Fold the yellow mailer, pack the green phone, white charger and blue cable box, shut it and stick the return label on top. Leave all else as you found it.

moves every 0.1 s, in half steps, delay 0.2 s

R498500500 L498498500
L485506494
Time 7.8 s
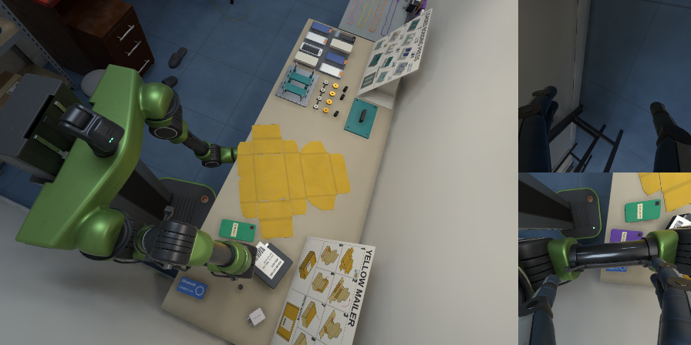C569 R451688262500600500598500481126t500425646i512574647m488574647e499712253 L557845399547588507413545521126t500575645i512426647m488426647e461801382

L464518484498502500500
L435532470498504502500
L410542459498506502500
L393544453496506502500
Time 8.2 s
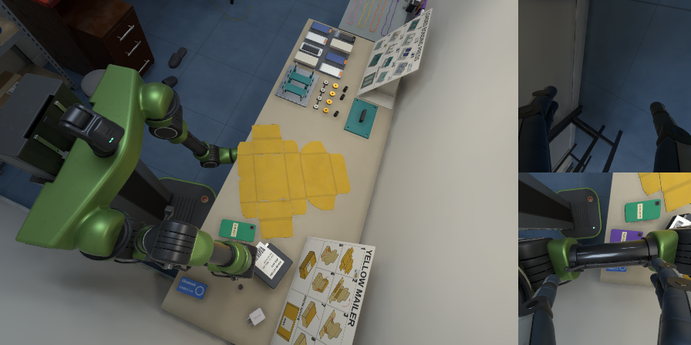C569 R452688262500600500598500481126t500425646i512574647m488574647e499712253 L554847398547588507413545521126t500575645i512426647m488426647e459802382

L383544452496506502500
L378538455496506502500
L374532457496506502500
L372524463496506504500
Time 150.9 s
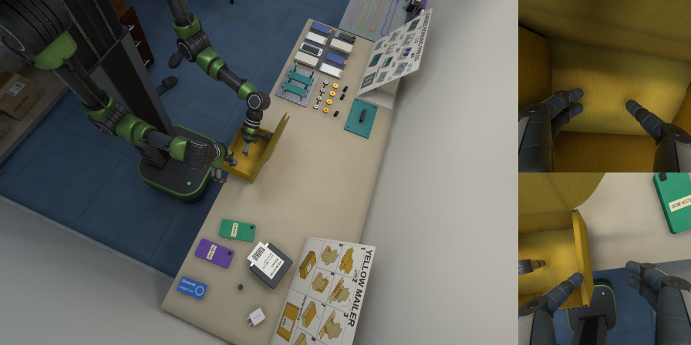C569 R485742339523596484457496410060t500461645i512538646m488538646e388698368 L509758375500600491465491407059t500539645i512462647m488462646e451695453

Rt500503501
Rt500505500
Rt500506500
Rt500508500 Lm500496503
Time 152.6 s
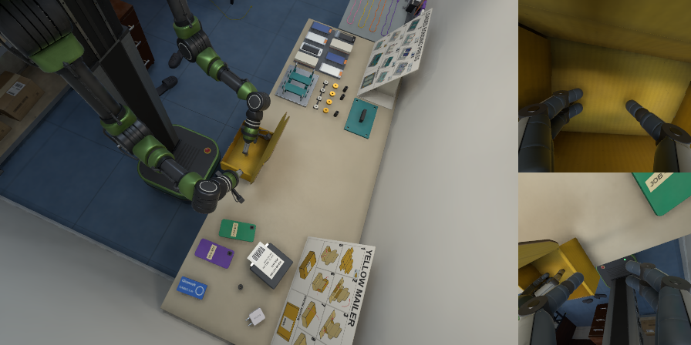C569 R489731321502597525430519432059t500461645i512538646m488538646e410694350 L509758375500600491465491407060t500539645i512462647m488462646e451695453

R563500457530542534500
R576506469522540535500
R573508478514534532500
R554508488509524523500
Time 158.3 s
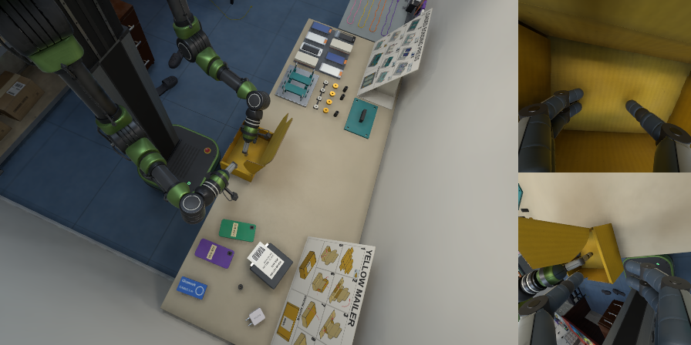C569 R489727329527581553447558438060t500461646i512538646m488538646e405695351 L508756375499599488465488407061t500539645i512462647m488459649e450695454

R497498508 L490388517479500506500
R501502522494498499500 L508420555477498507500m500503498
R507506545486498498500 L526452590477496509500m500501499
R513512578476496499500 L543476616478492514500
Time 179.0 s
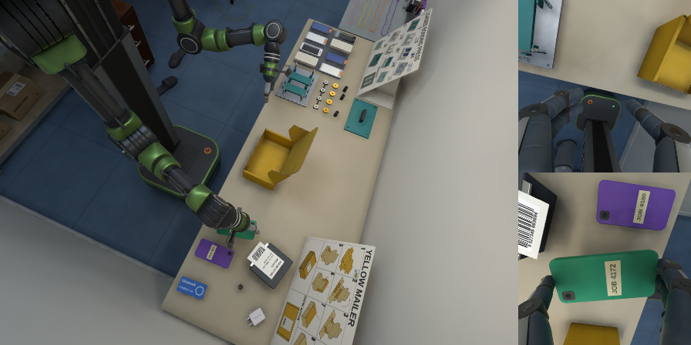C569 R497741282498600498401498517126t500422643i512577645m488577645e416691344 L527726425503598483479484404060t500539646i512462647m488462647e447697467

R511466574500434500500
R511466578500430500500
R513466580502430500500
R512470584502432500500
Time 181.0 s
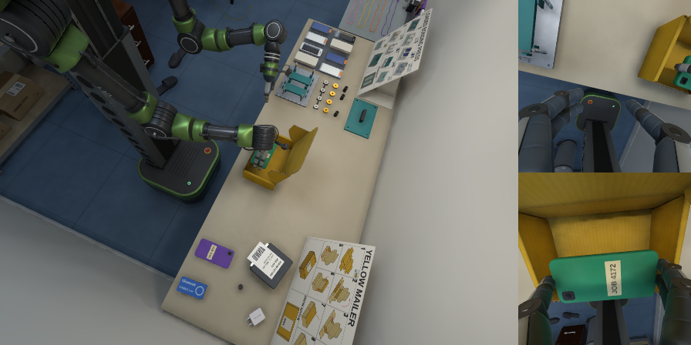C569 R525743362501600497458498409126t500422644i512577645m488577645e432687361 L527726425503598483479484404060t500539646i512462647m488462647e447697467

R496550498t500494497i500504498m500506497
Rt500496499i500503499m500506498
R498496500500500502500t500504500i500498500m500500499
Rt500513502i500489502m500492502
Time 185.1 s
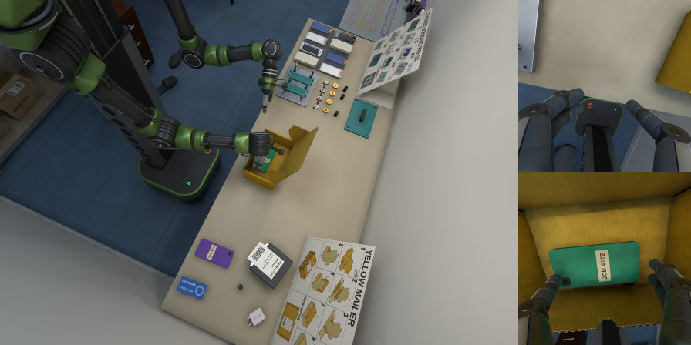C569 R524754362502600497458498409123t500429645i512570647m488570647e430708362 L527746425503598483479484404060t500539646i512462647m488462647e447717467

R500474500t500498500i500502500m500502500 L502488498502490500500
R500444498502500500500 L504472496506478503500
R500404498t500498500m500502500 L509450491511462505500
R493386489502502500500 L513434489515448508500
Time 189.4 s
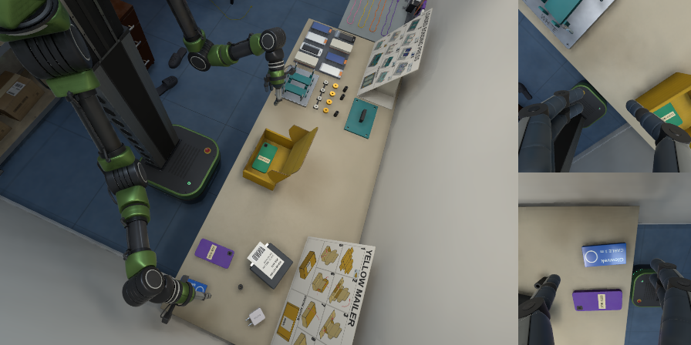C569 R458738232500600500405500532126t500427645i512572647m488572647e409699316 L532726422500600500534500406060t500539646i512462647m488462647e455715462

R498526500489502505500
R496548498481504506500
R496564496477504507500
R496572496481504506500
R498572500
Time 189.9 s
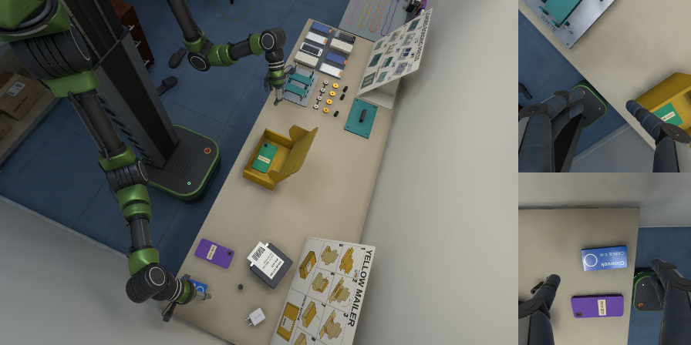C569 R458742231498600495406500533126t500427645i512572647m488572647e409701318 L532726422500600500534500406060t500539646i512462647m488462647e455715462

R498562502
R500550504
R500536502498500500500
R500524502
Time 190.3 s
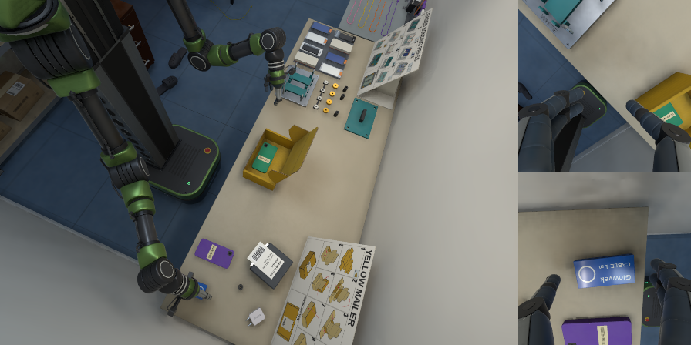C569 R457754230495599488406500534126t500427645i512572647m488572647e408704322 L532726422500600500534500406060t500539646i512462647m488462647e455715462

hold
hold
hold
Rt500505500i500496500m500496500
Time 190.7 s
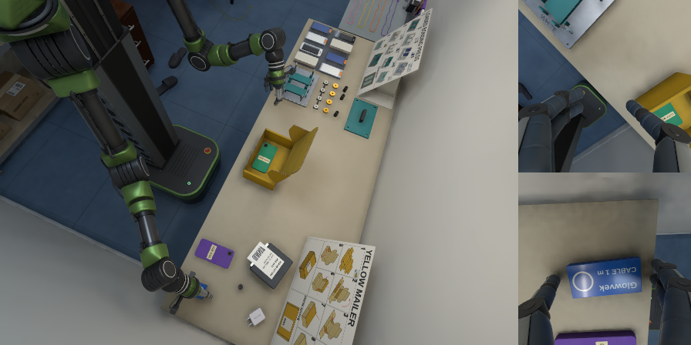C569 R457760230495599487406500534126t500427645i512572647m488572647e408704323 L532726422500600500534500406060t500539646i512462647m488462647e455715462

Rt500513500i500488500m500488500
Rm500488500
Rt500512500i500489500m500489500
Rt500512500i500489500m500488500
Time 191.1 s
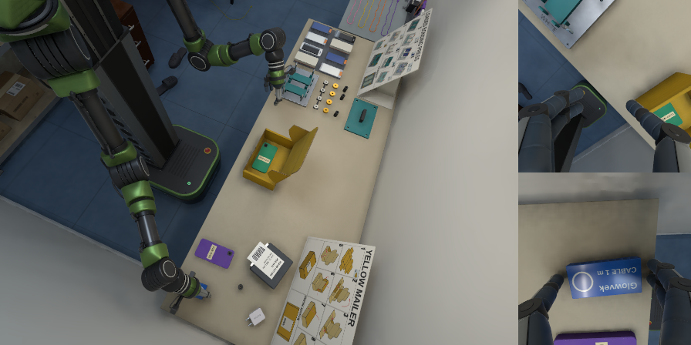C569 R457760230495599487406500534119t500432646i512567647m488568647e408704323 L532726422500600500534500406060t500539646i512462647m488462647e455715462

Rt500502500i500499500m500498500
Rt500505501i500497501m500496501
Rt500509501i500494501m500494501
Rt500512501i500491501m500492501
Rt500510501m500491502
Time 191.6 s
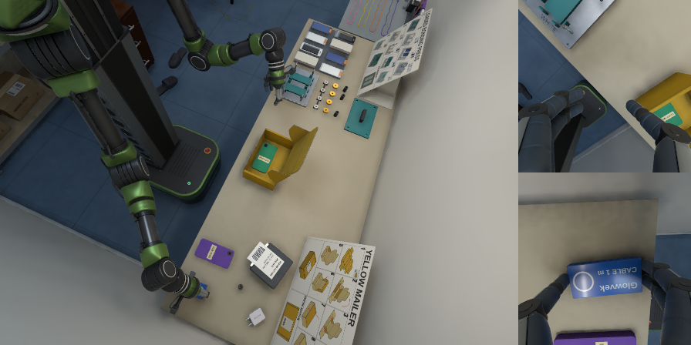C569 R457760230495599487406500534097t500444646i512558647m488558646e408704323 L532726422500600500534500406060t500539646i512462647m488462647e455715462

Rt500511500i500489500m500489501
hold
hold
hold
hold
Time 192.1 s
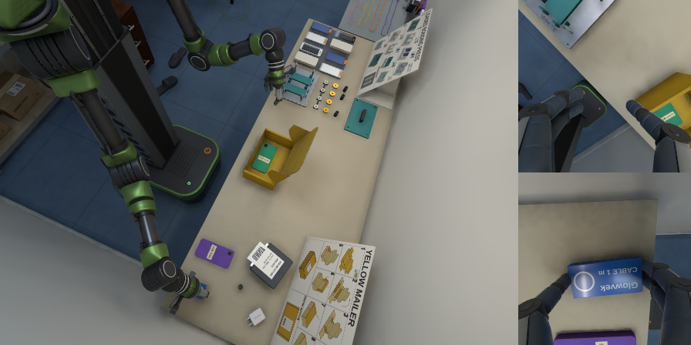C569 R457760230495599487406500534095t500445646i512557647m488558647e408704323 L532726422500600500534500406060t500539646i512462647m488462647e455715462

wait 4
R500490502
R500480502
R498462502
R498444502 L498498504
R498424502
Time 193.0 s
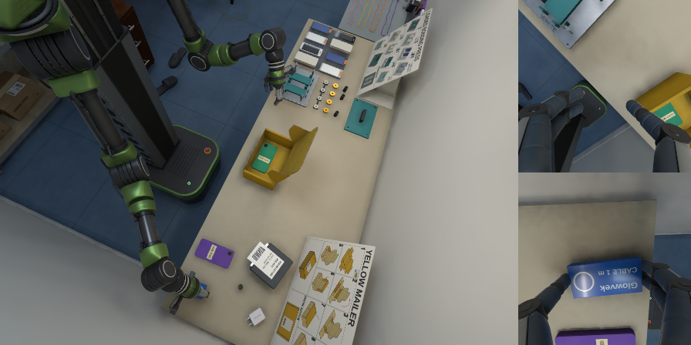C569 R457758230495599487406500534095t500445645i512556647m488557647e408704323 L532726422500600500534500406060t500539646i512462647m488462647e455715462

R500412502
R500418502
R500436502
R500462504
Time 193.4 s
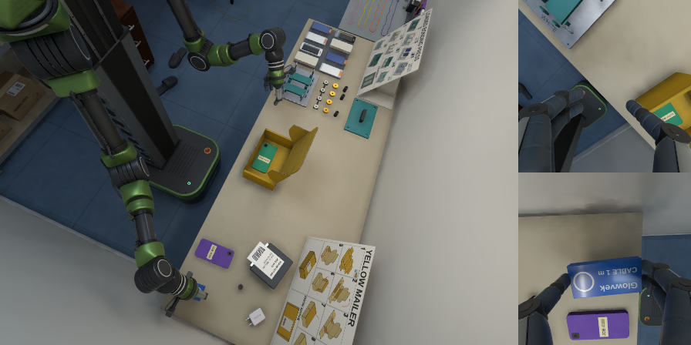C569 R457746230496599487406500534095t500445645i512556647m488557647e408703322 L532726422501600500534500406060t500539646i512462647m488462647e455715462

hold
hold
R498496502
hold
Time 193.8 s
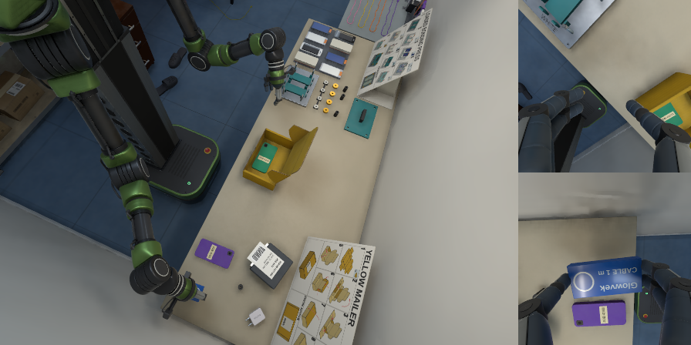C569 R457739230495599487406500534095t500445645i512556647m488557647e409703321 L532726422500600500534500406060t500539646i512462647m488462647e455715462

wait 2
R511494523500490500500
R526492549500478500500
R548488588500462500500
R561486614500452500500
R571482631500444500500
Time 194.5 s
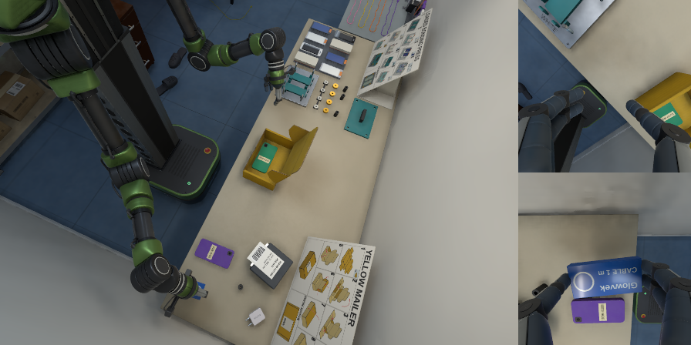C569 R458739232496599487405500532095t500445645i512556647m488557647e409703322 L532726422500600500534500406060t500539646i512462647m488462647e455715462

R575482636500442500500
R574482638502440500500
R574482638502440500500
R575482636502440500500
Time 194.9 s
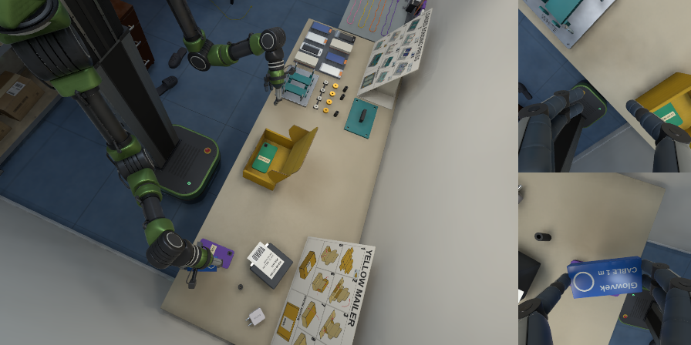C569 R471736253500599485400500499095t500445645i512556647m488557647e410708332 L532726422500600500534500406060t500539646i512462647m488462647e455715462

R575482636502440500500
R575482636502440500500
R574482638502440500500
R573482635502442498500
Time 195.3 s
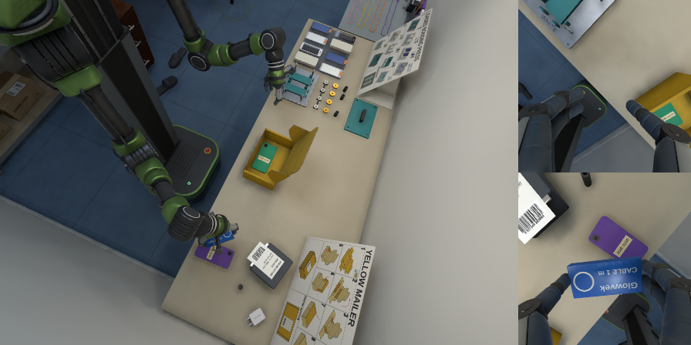C569 R484734277505599486406499465095t500445645i512556647m488557647e413710339 L532726422500600500534500406060t500539646i512462647m488462647e455715462

R573484635502444498500
R573488635502450498500
R572492637502458500500
R568496639502466500500
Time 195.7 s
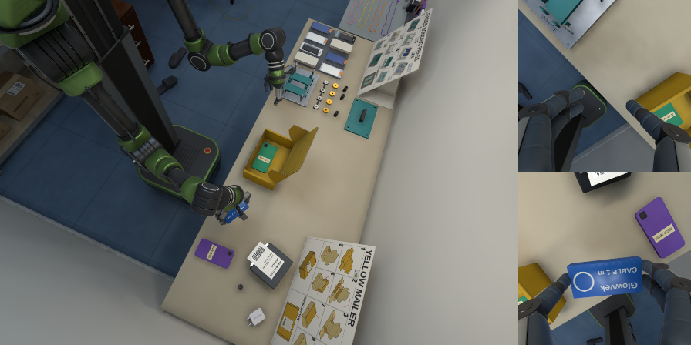C569 R497731300509599489424500435095t500445645i512556647m488557647e417710345 L532726422500600500534500406060t500539646i512462647m488462647e455715462

R568498639502474500500
R566500639500478498500
R566500639500480498500
R564502639500478500500
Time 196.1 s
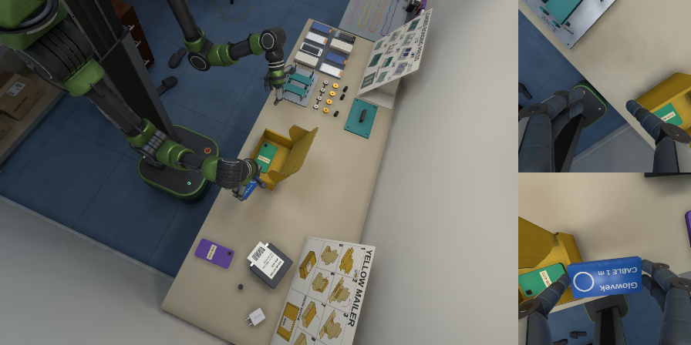C569 R508730321511599491440499420095t500445645i512556647m488557647e423710350 L532726422500600500534500406060t500539646i512462647m488462647e455715462

R564504637502480500500i500490501m500491501
R562520620502482500500
R557542595502486498500
R542582555
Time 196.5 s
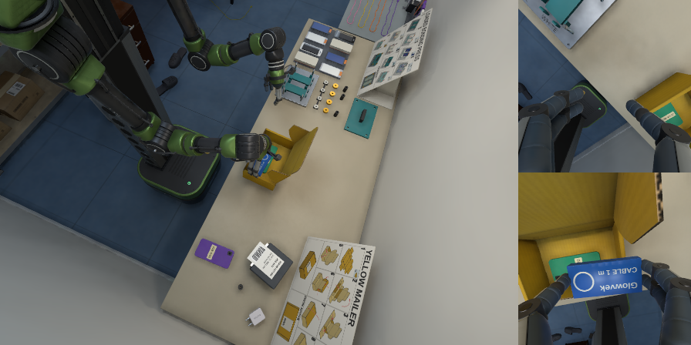C569 R521731348511599493452499412095t500445645i512556647m488557647e429708357 L532726422500600500534500406060t500539646i512462647m488462647e455715462

R526612521
R510612499
R501590494
R498558496
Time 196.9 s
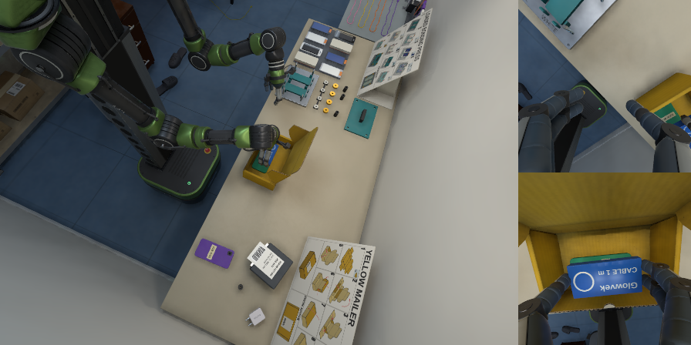C569 R530743360512599494457499410095t500445645i512556647m488557647e432707361 L532726422500600500534500406060t500539646i512462647m488462647e455715462

R496534498
R498516500
hold
hold
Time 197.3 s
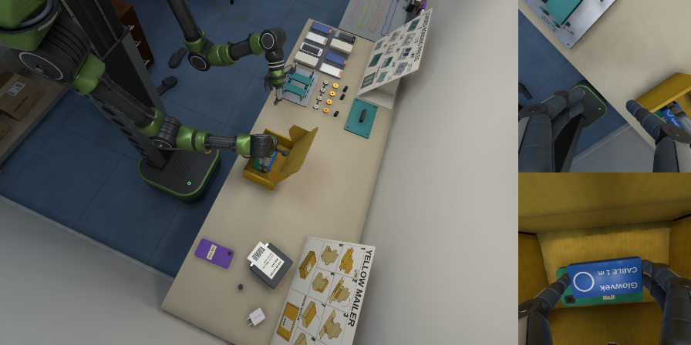C569 R530755360512599494457500410095t500445645i512556647m488557647e431708361 L532726422500600500534500406060t500539646i512462647m488462647e455715462

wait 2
Rt500508501i500492501m500494501
Rt500503500i500497500m500498500
Rt500499500i500501500m500501500
Rt500498500i500502500m500502500
Rt500497500i500503500m500503500
Rt500496500i500504500m500504500
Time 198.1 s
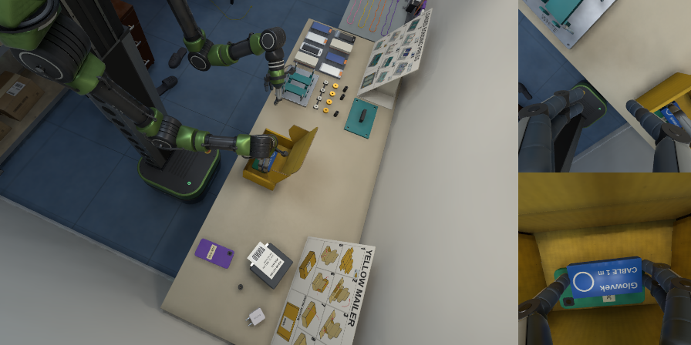C569 R530756360512599494457500410098t500443645i512557646m488558646e431708361 L532726422500600500534500406060t500539646i512462647m488462647e455715462

Rt500491500i500508500m500507500
Ri500506500m500505500
Rt500495500i500503500
hold
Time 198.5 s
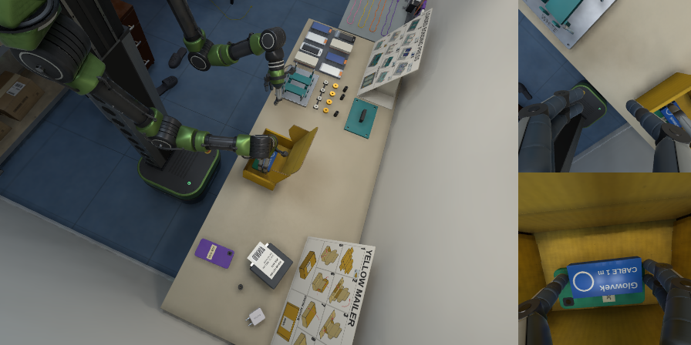C569 R530756360512599494457500410110t500437645i512563647m488564647e431708361 L532726422500600500534500406060t500539646i512462647m488462647e455715462

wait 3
R498488500
R496474500
R496450500
R494428501
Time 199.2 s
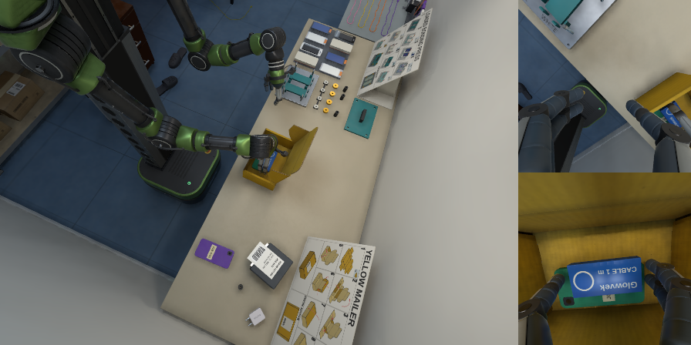C569 R530755360512599494457500410114t500434645i512565647m488565647e431708361 L532726422500600500534500406060t500539646i512462647m488462647e455715462

R492408503
R489400505
R489412505
R492434503
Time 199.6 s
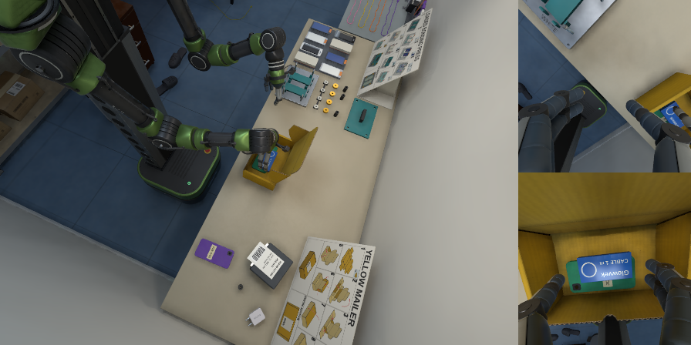C569 R530743360513599494457500410114t500434645i512565647m488565647e431707361 L532726422500600500534500406060t500539646i512462647m488462647e455715462

R494462501
hold
hold
hold
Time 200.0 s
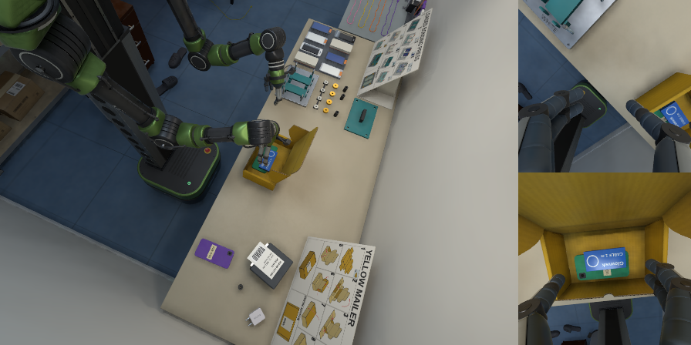C569 R529733361513599494457500410114t500434645i512565647m488565647e433706361 L532726422500600500534500406060t500539646i512462647m488462647e455715462

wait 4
R496500500
hold
hold
R487496476
R474496451500504500500
R454494414500508500500
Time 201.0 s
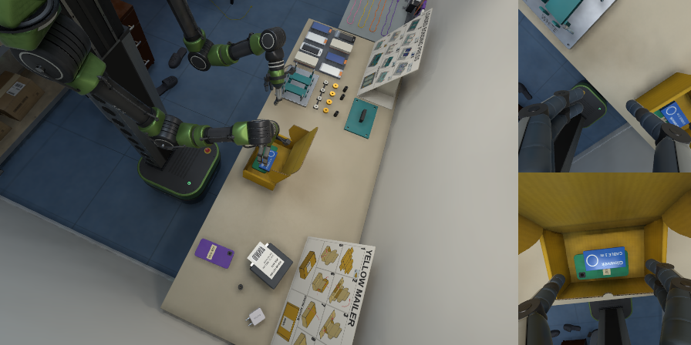C569 R528732360512599494457500410114t500434645i512565647m488565647e433706361 L532726422500600500534500406060t500539646i512462647m488462647e455715462

R441492388500510498500
R431492371498512498500
R427492365498512500500
R429492365498512500500
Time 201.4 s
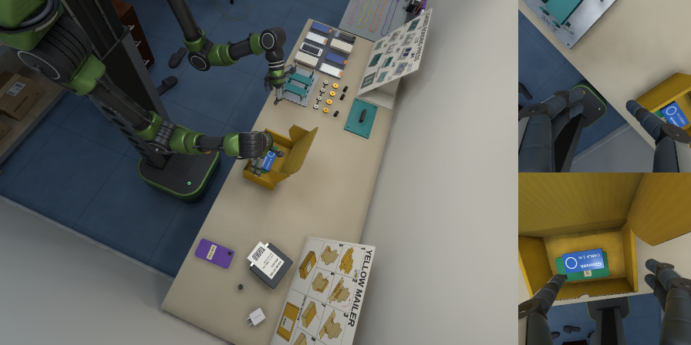C569 R521732346513599494453501412114t500434645i512565647m488565647e429708357 L532726422500600500534500406060t500539646i512462647m488462647e455715462

R429492365500514500500
R433494365498520500500
R439496366498528498500
R448500365498540498500
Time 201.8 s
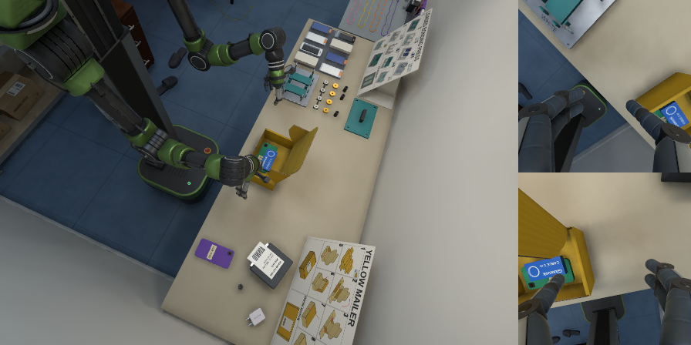C569 R510731325513599493448501415114t500434645i512565647m488565647e423710350 L532726422500600500534500406060t500539646i512462647m488462647e455715462

R454504366498552496500
R460506364496562496500
R464508365496568496500
R468508363496572496500
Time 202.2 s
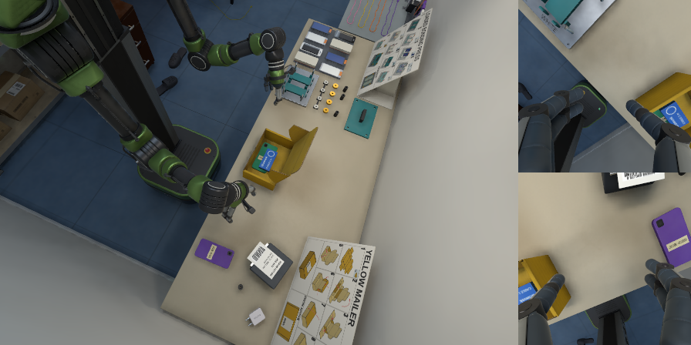C569 R501731301513599490431502428114t500434645i512565647m488565647e419709344 L532726422500600500534500406060t500539646i512462647m488462647e455715462

R468508363496574496500
R468508363495574493500
R468508363495574493500
R470508363495574493500
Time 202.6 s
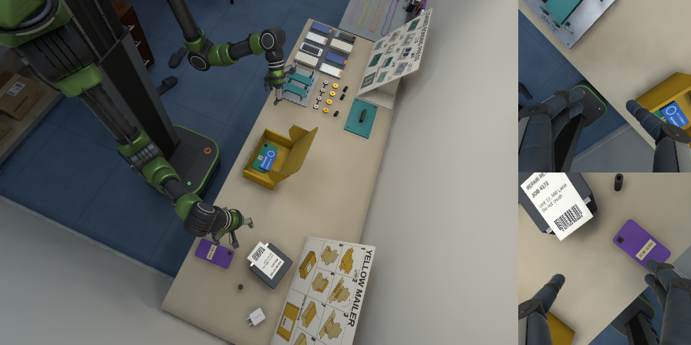C569 R494733274509598484405503468114t500434645i512565647m488565647e417708338 L532726422500600500534500406060t500539646i512462647m488462647e455715462

R470508363495574493500
R470508363495574495500
R470508363495574495500
R470506363495574493500
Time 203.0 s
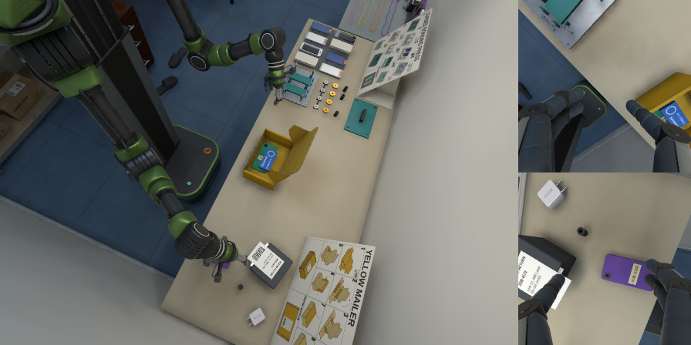C569 R489734250504598479401507511114t500434645i512565647m488565647e418705330 L532726422500600500534500406060t500539646i512462647m488462647e455715462

R471506368495572493500
R475504386496562496500
R482502413496546496500
R492500451496528498500
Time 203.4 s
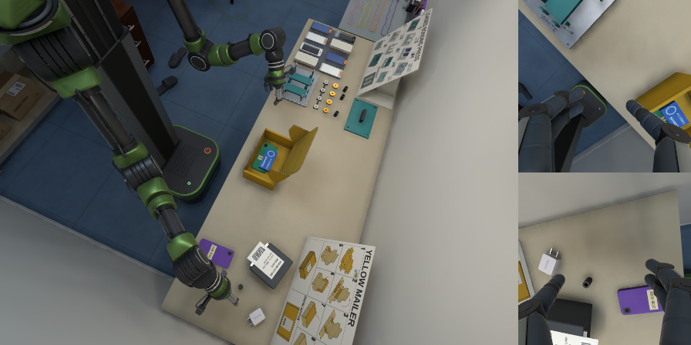C569 R483736226498597477415510552114t500434645i512565647m488565647e421698320 L532726422500600500534500406060t500539646i512462647m488462647e455715462

hold
hold
hold
hold
